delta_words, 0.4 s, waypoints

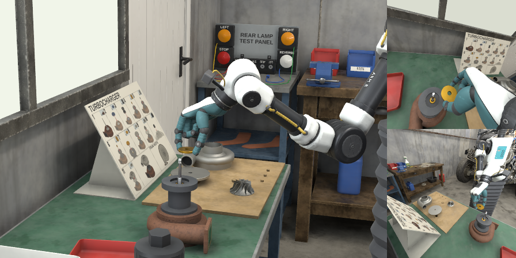R -6 437 1526, -23 94 -26, -72 1 69, 26, tips 15 18 125, 15 72 125, 7 45 63, -11 42 56, -22 42 51. Base. Camera 655, 0 25 97, 100 -2 0

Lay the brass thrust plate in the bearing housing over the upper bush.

R right 9 up 6 near 11 tipaway 1 tipleft 1 close 15t501510498i501490498m500500500r501500500l500500500 B499503500
